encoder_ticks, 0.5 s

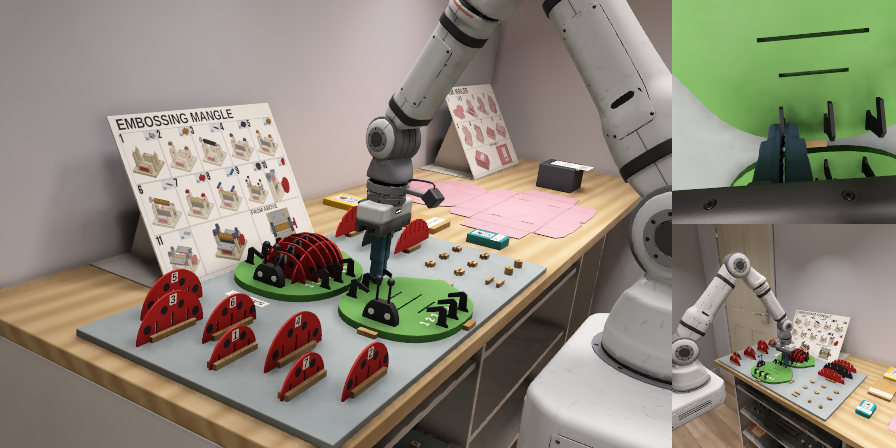R joints 16 34 114 0 32 -16, 524 -130 52, 0 0 -100, -2 100 0, 2. Torso joints 540. Base. Camera -6 884 459, 50 -82 -28, -83 -54 10
2225,2437,3346,2046,2411,1863,2,540,0,0,2048

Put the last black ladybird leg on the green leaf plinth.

2226,2446,3342,2050,2412,1864,12,540,0,0,2048
